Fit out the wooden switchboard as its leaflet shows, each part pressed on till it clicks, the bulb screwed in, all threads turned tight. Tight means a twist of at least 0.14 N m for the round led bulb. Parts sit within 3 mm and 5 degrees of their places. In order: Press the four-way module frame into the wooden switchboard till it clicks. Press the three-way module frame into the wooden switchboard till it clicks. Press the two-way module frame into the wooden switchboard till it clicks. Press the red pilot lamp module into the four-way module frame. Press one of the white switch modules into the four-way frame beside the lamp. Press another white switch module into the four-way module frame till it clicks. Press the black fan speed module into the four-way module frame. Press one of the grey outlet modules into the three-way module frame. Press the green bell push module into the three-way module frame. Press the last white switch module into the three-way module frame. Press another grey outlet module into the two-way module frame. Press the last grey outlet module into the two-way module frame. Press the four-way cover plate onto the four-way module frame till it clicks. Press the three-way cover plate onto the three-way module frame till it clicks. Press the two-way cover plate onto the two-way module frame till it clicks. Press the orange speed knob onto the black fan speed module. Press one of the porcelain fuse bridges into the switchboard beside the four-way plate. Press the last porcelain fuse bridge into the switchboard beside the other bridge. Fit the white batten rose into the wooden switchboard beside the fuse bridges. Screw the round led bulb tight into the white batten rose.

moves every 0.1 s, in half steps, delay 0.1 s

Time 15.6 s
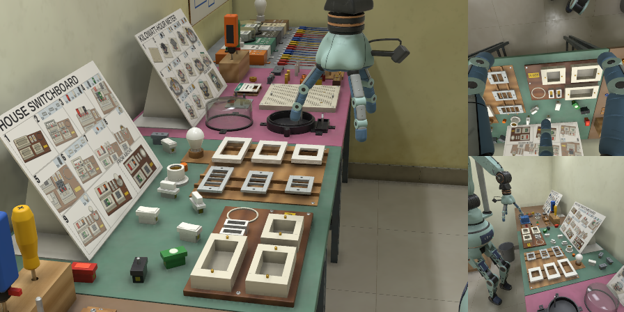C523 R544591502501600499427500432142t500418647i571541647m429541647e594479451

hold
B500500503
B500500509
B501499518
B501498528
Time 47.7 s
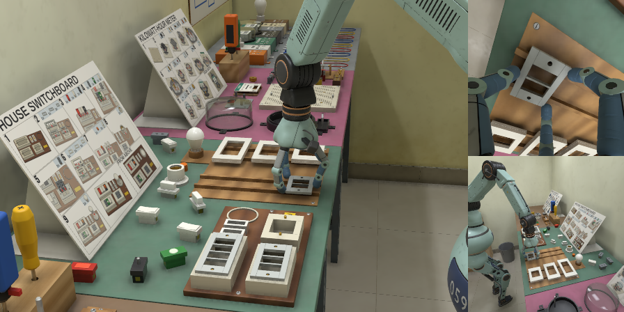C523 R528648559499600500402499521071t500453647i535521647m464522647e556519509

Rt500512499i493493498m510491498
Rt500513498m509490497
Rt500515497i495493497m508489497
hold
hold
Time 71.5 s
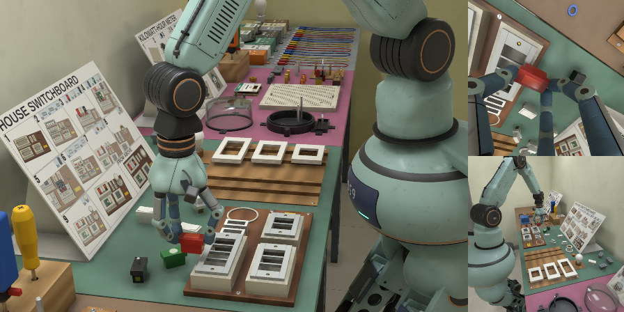C523 R476631474498600500402498520031t500451646i508506646m491506647e525504509

R524510489
R509508494500500498500
hold
hold
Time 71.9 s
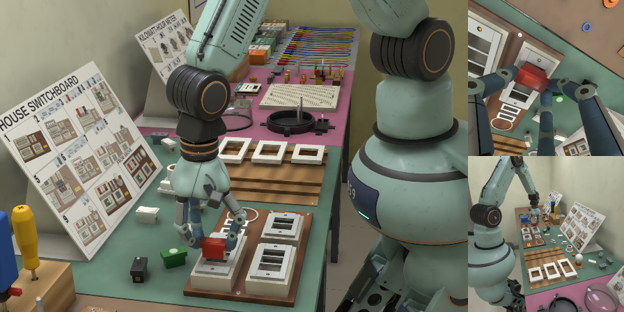C523 R483632472498600501402498521031t500451646i508506646m491506647e528502508

R500506502504496499500
R501512504506494501500
R501516504506496501500
R500514502
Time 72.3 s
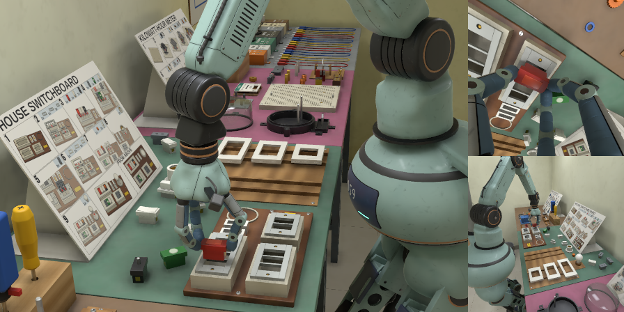C523 R483633472498600503402497518031t500451646i508506646m491506647e527503507

R500512500
R500508500
R500506500
R500508500
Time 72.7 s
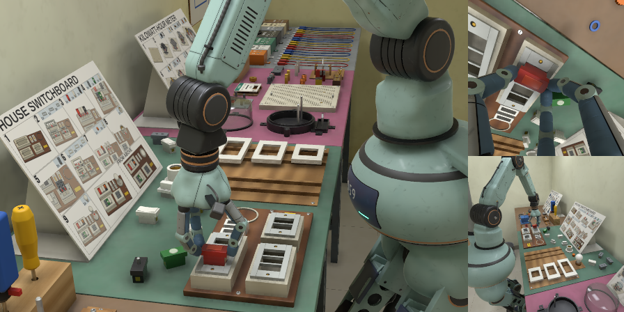C523 R484635472498600504402497518031t500451646i508506646m491506647e526505505

R500512500
R500512500
R500510500
R498508500
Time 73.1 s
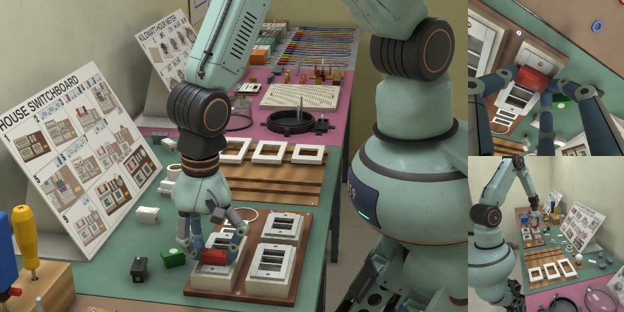C523 R484638472498600504402497518031t500451646i508506646m491506647e525506505

hold
hold
hold
Rt500485500i501498501m502499500
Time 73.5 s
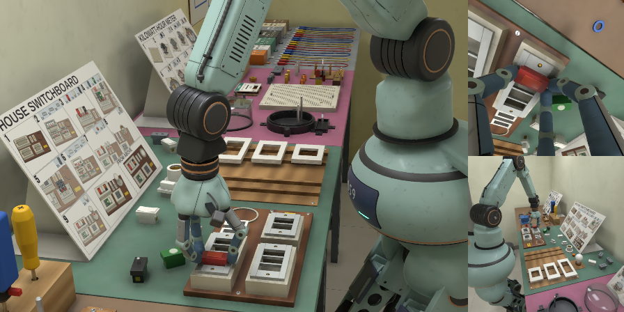C523 R483639472498600504402497518031t500451646i508506646m491506647e525507504

Rt500477498i501497502m502498500
Rt500474496i501497502m503498500
Rt500496499
Rt500510501i500497499
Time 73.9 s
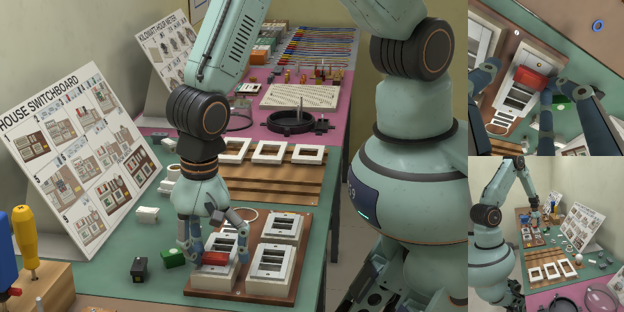C523 R483639472498600504402497518046t500427644i509505648m492505647e525507504

Rt500513502i500497497m501498498
hold
hold
hold
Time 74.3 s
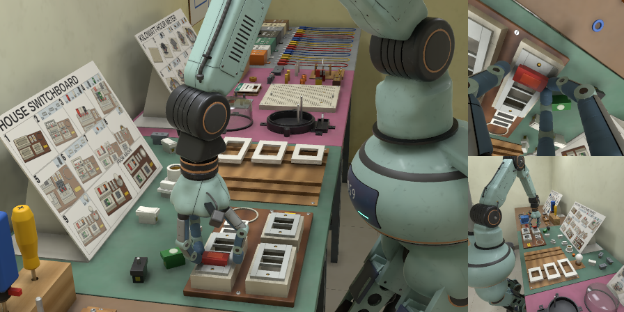C523 R483639472498600504402497518037t500440646i509504646m492505646e525507504

hold
R496500501
R492498502
R494492501t500501501i499501501m499501501
R498484500t500501500
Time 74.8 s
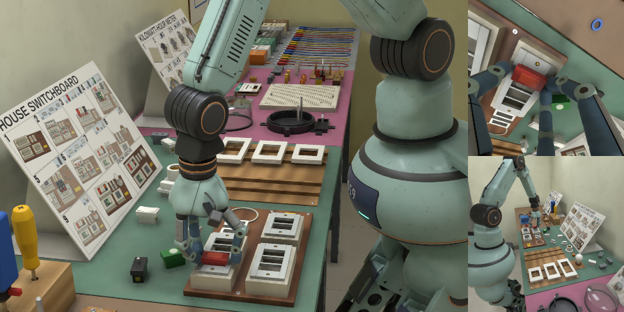C523 R482639473498600504402497518036t500440646i509503646m493503646e524507505

R500480500
R502482500
R508488498498500500500
R514492497498502498500
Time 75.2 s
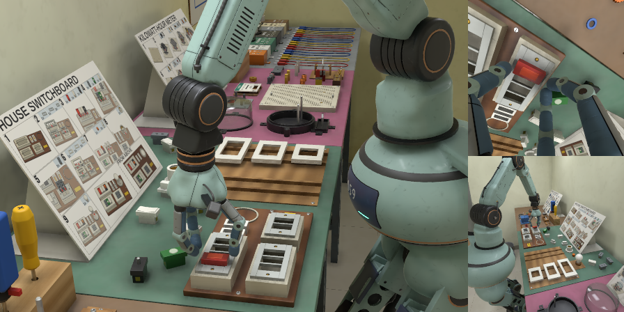C523 R482635473498600504402497518036t500441646i508505647m492505647e526505506

R522496496495504497500t500499501
R529502494495504497500
R526506495496502499500
R518510497498502498500
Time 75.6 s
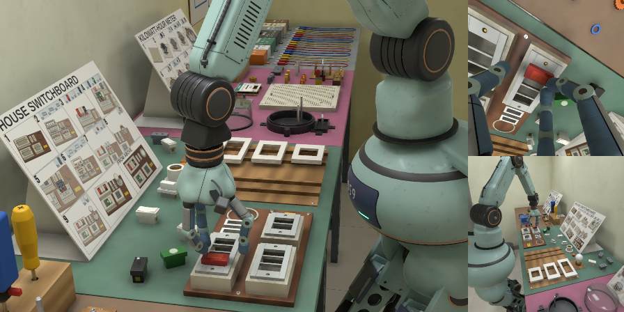C523 R487634472499600501402499520037t500440647i508505647m492505647e528503507

R508512498
R502514500
R500516500
R500520500
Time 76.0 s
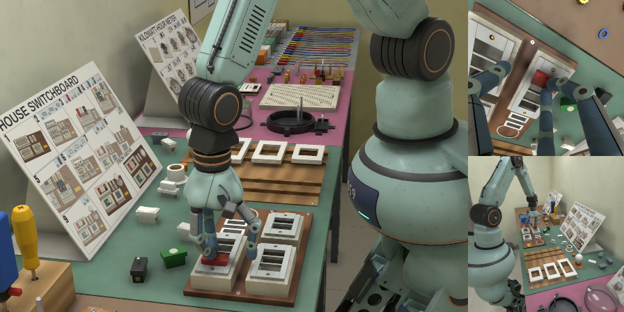C523 R489636471500600500402500521037t500440647i508505647m491505647e528503506

R500526500i501501500
R502530500i501503501m500503501
R504530499i501504502m501504502
R504526499i501507504m501506504
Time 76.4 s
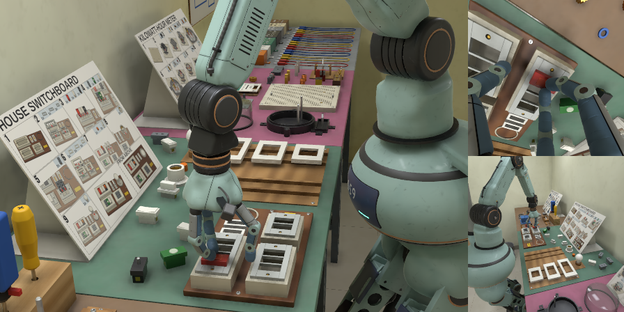C523 R488637471499600500402499521037t500440647i509503645m491503645e527504505

R504516499i500507504m503506503
R502502500
R500490500
R498478500i500499499m498498499
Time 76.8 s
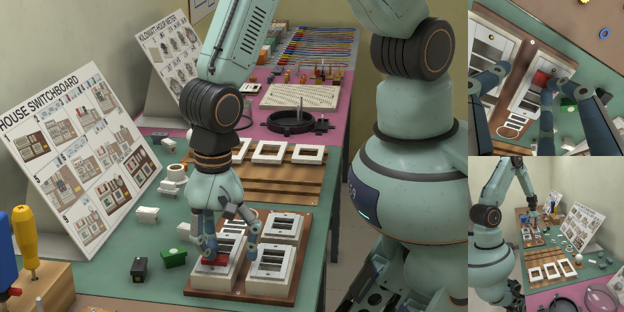C523 R489636471499600500402499521037t500440647i508506647m493506647e528504506

R500480500i500496498
Rm498497499
hold
hold
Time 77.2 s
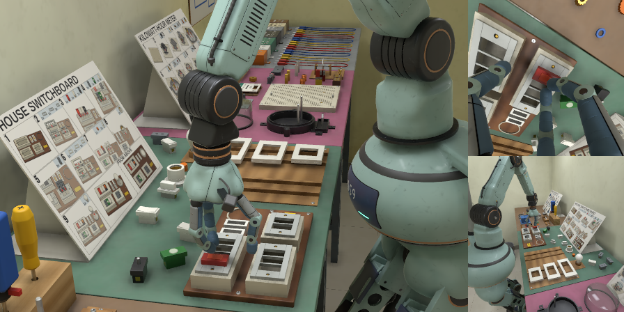C523 R489633471500600500402500521037t500440647i508505646m491505646e529502507

R490486512
R479472530
R460476557
R444488580500502500500
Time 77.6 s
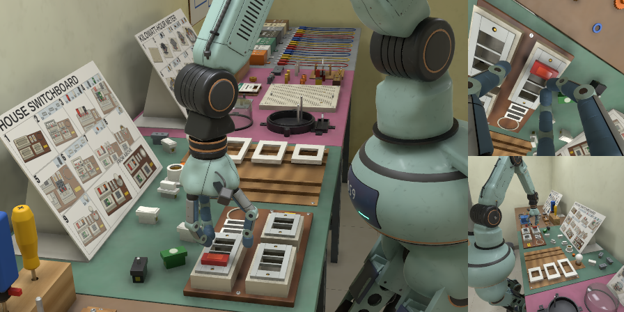C523 R487630474500600500402500521037t500440647i508505646m491505646e530500509

R434496590
R431500597500502500500
R433502596502502500500
R433500594
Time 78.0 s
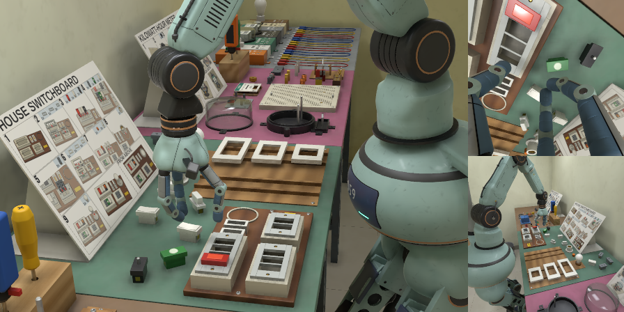C523 R473629493500600499402500522037t500440647i508505646m491505646e524500519

R435500594502502502500
R433502596
R434506592500504500500
R439516585
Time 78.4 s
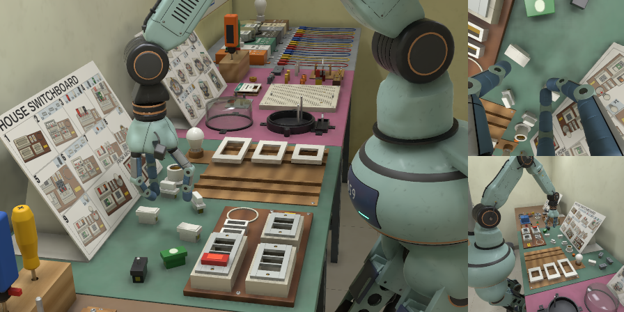C523 R458629513500600500403500523037t500440647i508505646m491505646e518504528

R452532568
R464544548502500502500
R482544524
R493536507
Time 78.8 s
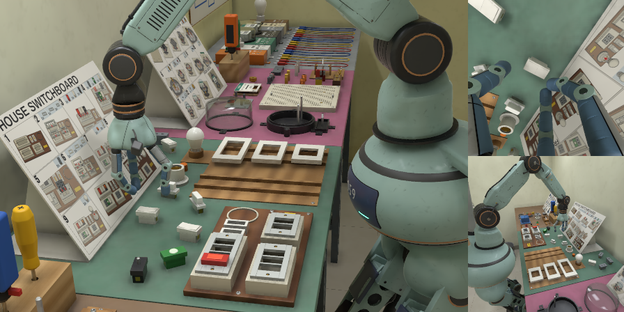C523 R447635528501600500403501525037t500440647i508505646m491505646e509512534

R500520500
hold
hold
R500506498
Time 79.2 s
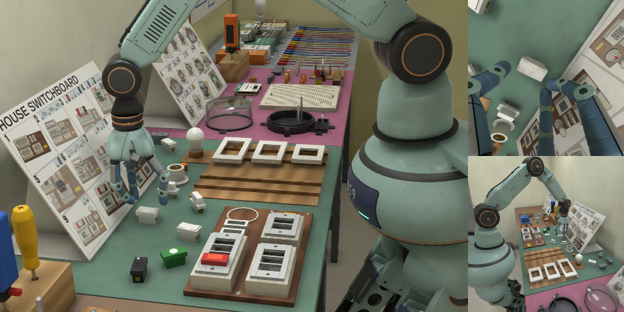C523 R446640529500600500403500525037t500440647i508505646m491505646e507515535

R497514496
R497520496
R500520498
R500516500
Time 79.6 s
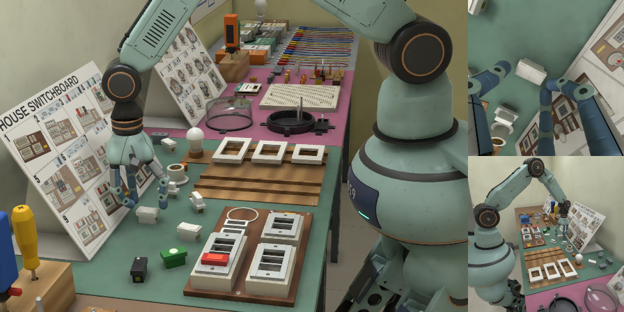C523 R446643529500600500403500525037t500440647i508505646m491505646e506517534

R502512502
R502510500
R502508500
R502504500
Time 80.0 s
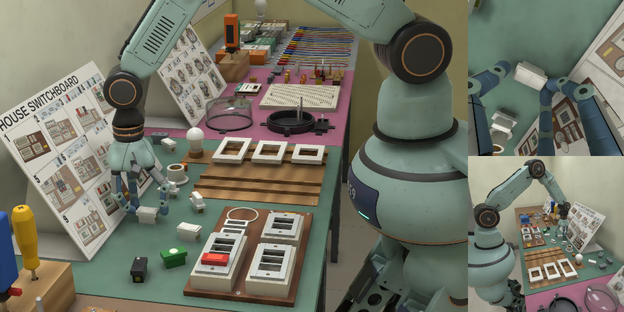C523 R446646529500600500403500525037t500440647i508505646m491505646e504518534

hold
hold
Rt500511499
hold
